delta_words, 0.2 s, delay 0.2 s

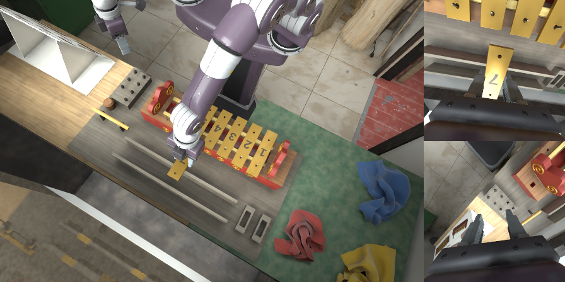R -259 659 584, 1 100 0, 44 0 -90, 50. L -48 743 223, -8 99 -14, 87 0 -49, 40. Base. Camera 1675, 4 93 35, 100 -5 0

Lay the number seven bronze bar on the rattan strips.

R left 1 L left 54 down 1 away 112 ccw 1 close 38 B500500500
